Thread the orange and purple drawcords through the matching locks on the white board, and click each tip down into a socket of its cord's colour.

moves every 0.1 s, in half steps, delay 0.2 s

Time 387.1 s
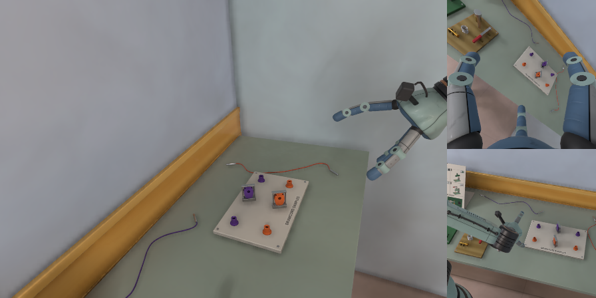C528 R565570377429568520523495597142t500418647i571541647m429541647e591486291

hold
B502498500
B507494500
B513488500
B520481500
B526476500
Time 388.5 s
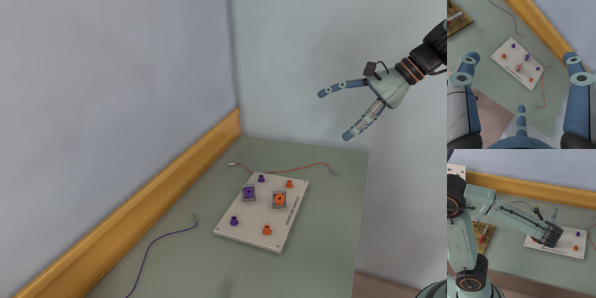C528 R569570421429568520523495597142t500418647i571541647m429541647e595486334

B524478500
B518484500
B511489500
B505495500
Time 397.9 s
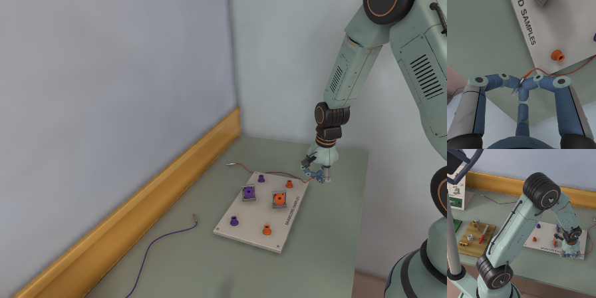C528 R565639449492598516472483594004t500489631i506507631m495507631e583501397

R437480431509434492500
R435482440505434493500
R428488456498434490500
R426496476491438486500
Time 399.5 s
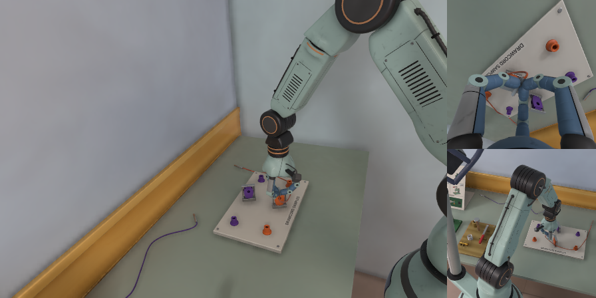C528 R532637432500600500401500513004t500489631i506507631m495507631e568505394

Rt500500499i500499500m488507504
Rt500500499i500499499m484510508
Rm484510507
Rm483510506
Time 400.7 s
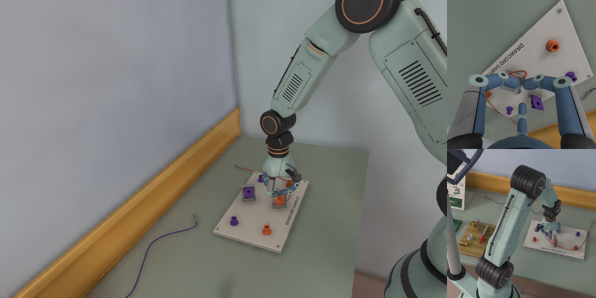C528 R532637432500600500401500513048t500488631i506508631m438538641e568505394

R500502500m492505499
R502514500t500501499m493504499
R504528499m493504498
R504536499m493504498
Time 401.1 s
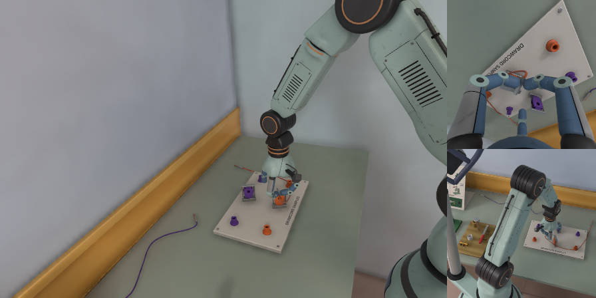C528 R532639432500600500401500513057t500488631i506508631m426545639e567506395

R504538499
R504534497
R504528497
R502516500
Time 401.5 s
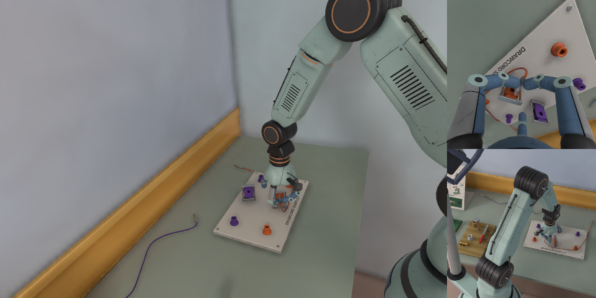C528 R533647431500600500401500513062t500489631i506508631m419549636e564510398

R502508500
hold
R500502500
hold
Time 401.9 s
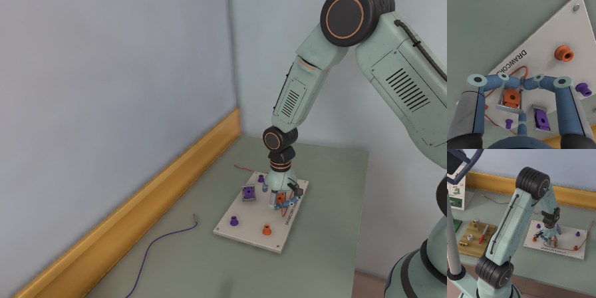C528 R534649431500600500401500513062t500489631i507508631m419549636e563511399

hold
hold
R503500504510502500500m497502499
R503498505518504500500
R501498506515504501500m497502499
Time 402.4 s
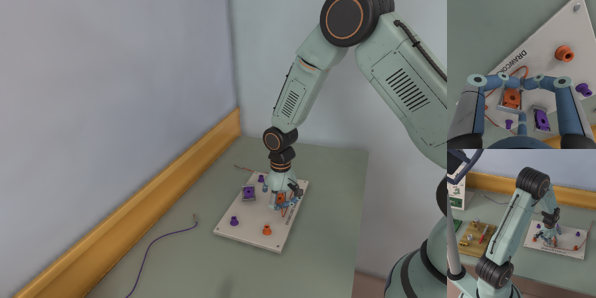C528 R534649432500600501401500514062t500489631i507508631m419549636e563511399

R498500511m496502498
R499500515502500500500
R501500514
R500500512
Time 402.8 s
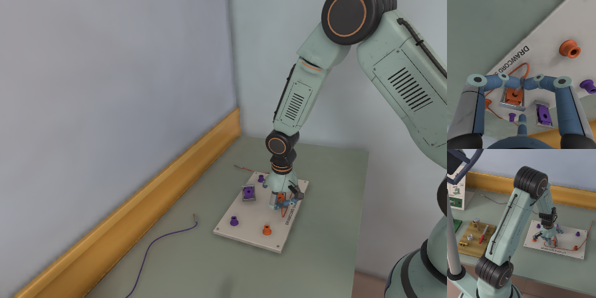C528 R534649434500600510401498516066t500489631i507508631m414552635e563511398

R500500512
R500500512
R501500514
R501500514
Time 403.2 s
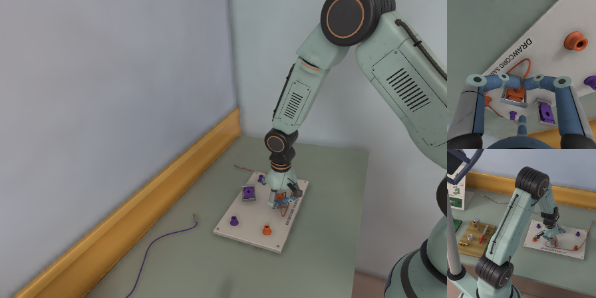C528 R534649437500600510401499515066t500489631i507508631m413553634e563511399

R500500512
hold
hold
hold
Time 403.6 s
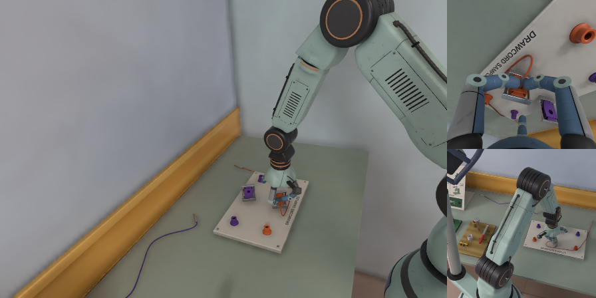C528 R534649439500600510401499515066t500489631i507508631m413553634e564512400

Rt500486509i505503501
Ri504502499
Rt500485508i505502500m498501499
Rt500488504i509503505m496501498
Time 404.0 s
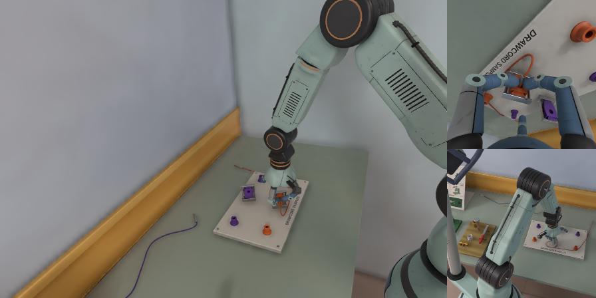C528 R534649439500600510401499515075t500479637i509509632m413553634e564512400

Rt500489503i509502505m496501498
Rt500487502i509503504m496501497
Rt500491503i509504504m496501497
Rt500494504i508504503m496501497
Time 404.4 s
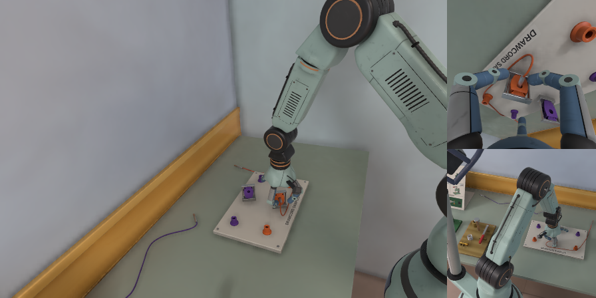C528 R534649439500600510401499515093t500464642i518511636m409554631e564512400

Ri506503503
Ri504502503m497501498
Rt500500501i503501502m497501498
Ri503501503m498501498
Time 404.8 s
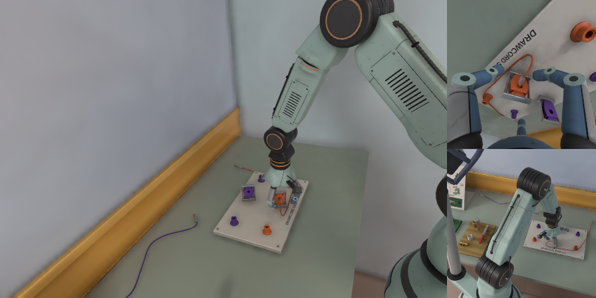C528 R534649439500600510401499515106t500458646i527516640m404555628e564512400

R500500500500502500500i503501502
R499498496496512501500i503501502
R498496492492524502500t500501500i503502502m499501499
R500494488490530502500
R499494486490532502500i502502502
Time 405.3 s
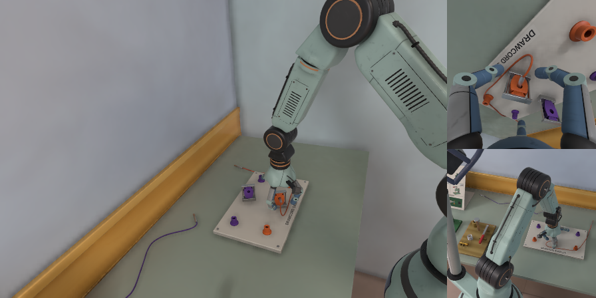C528 R534649439500600508402499522109t500458647i530517643m404555628e564512400

R500496488492530502500t500501500i503502502
R500496492492524502500
R499498496494514501500i503501501
Ri502501501
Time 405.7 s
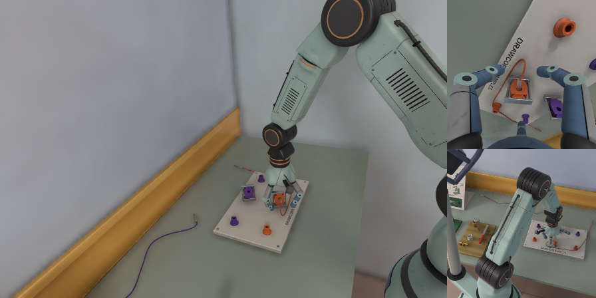C528 R534648436500600502410500543112t500460647i533519645m402557626e564511400

Rt500501499
hold
Rt500511499i495497501
Rt500502503i496498501
Rt500503503i496498501
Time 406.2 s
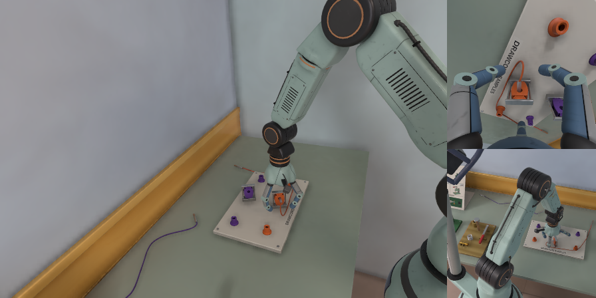C528 R534647435500600500412500547111t500463646i535520646m402557626e564512401

Rt500503503i496498501
Rt500504502i496498501
Rt500505502i496498501
Rt500506501i496498501
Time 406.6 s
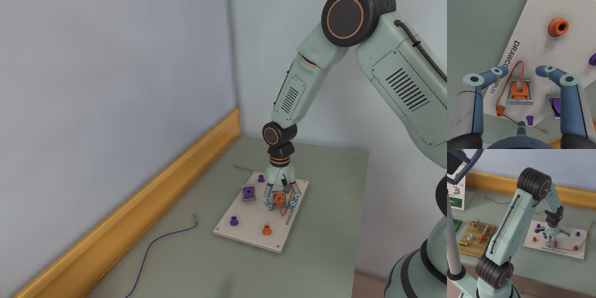C528 R534647435500600500412500547104t500468649i530517648m402557626e564512401

Rt500508500i496498501
Rt500509499i496497501
Rt500510499i496497501
Rt500510498i496497501
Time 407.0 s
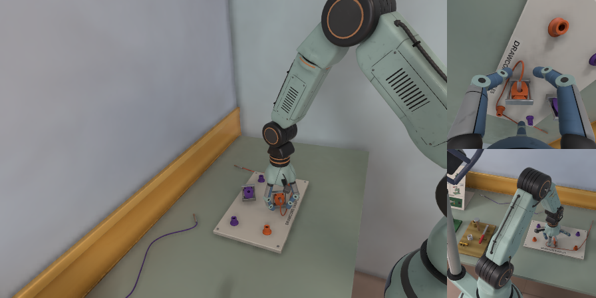C528 R534647435500600500412500547095t500476650i526515649m402557626e564512401

Rt500510498i496498501
Rt500510497i495497500
Ri494497499
Ri493496499
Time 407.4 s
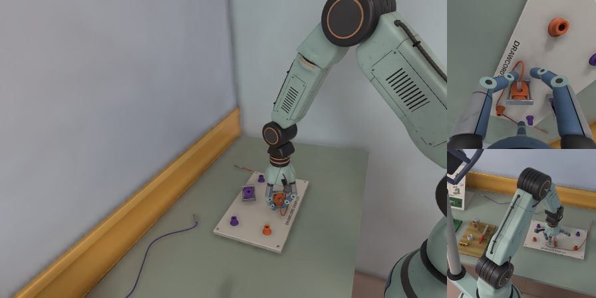C528 R534647435500600500412500547084t500488648i521512650m402557626e564512401

Rt500501500i493496499
Ri494496498
Ri493496498
Ri493496498
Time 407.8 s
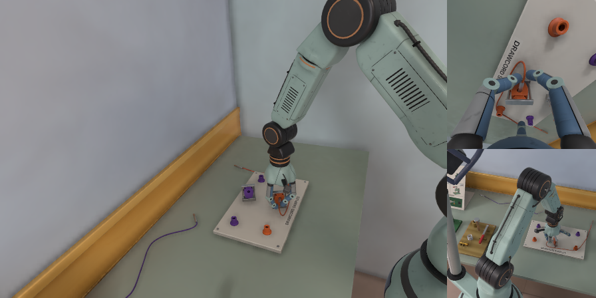C528 R534647435500600500412500547075t500492647i513508649m402557626e564512401

hold
hold
hold
hold
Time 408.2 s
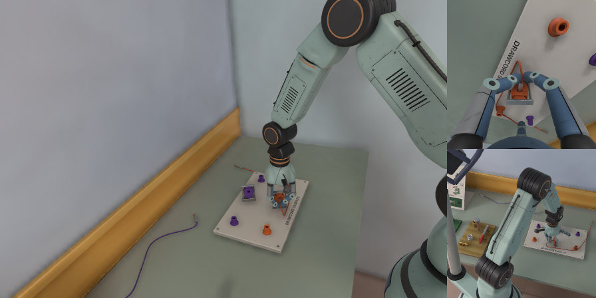C528 R534647435500600500412500547073t500492647i510505648m402557626e564512401

R500500500500502500500
R503500504500504500500
R504500509500504500500
R504498511500504500500
R502498510
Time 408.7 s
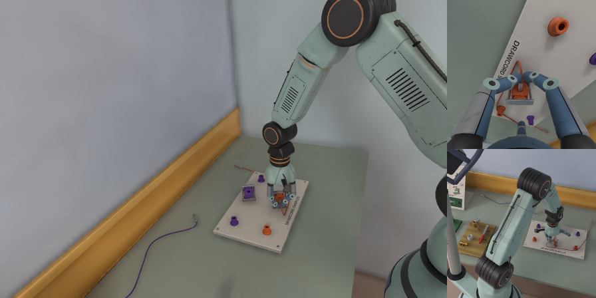C528 R534647436500600500412500548073t500492647i510505648m402557626e565512401

hold
hold
hold
Rt500495499i504503500
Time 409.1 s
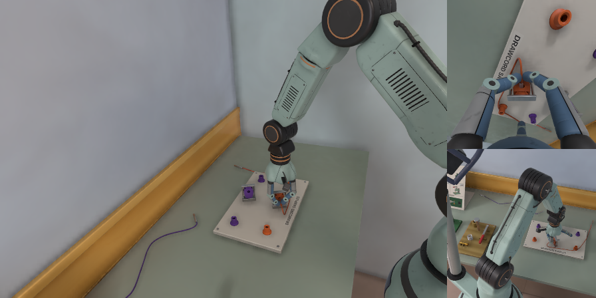C528 R534647438500600500413500549073t500492647i510505648m402557626e565512401

hold
Rt500495499
Rt500494499i504503499
Rt500493500i504503499
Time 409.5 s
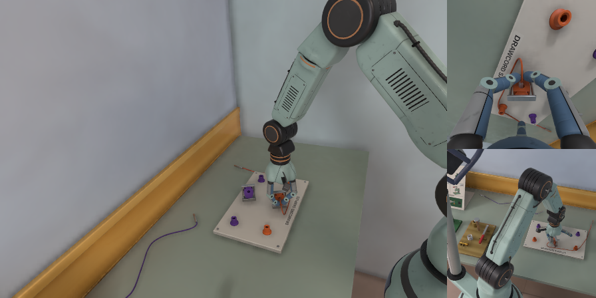C528 R534647438500600500413500549078t500487646i513507648m402557626e565512401

Rt500492501i504502499
Rt500494501i504502499
Ri504502499
hold
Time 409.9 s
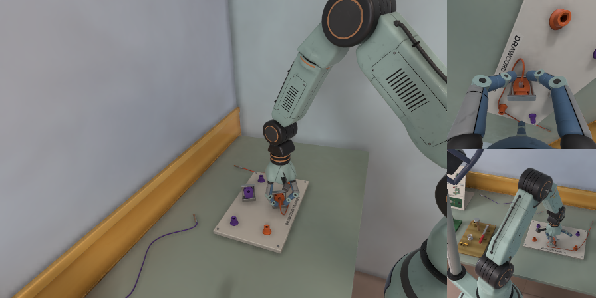C528 R534647438500600500413500549086t500479646i517510647m402557626e565512401

hold
R500482500
R500464500
R500458508496500499500
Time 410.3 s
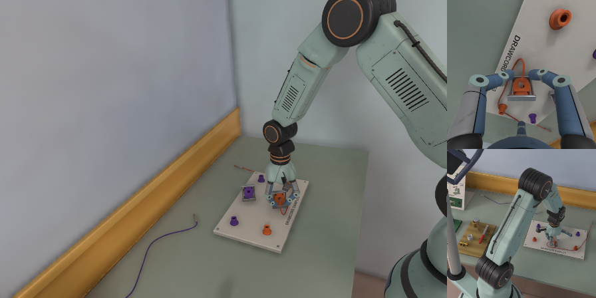C528 R534647438500600500413500549090t500477646i520511646m402557626e566511401

R500462520490500500500
R502476538484500499500
R503494553480500500500
R501510553478500501500
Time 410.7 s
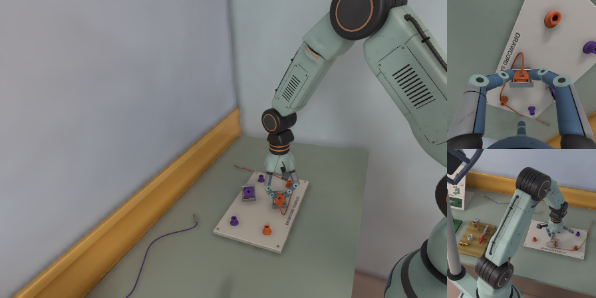C528 R534638441500600495413502549090t500477646i520512646m402557626e568510401

R501522543482500500500
R501534524489500498500
R500542508
R500536498
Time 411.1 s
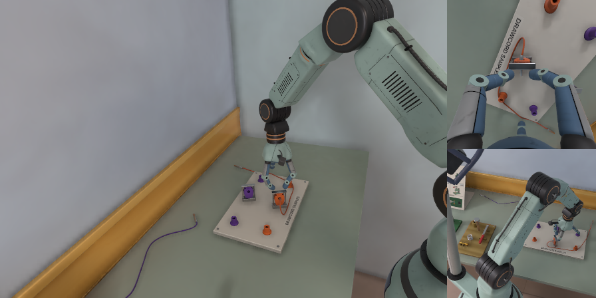C528 R534641450500598480413510548090t500477646i520512646m402557626e567519411

R499524496
R500514498
hold
hold
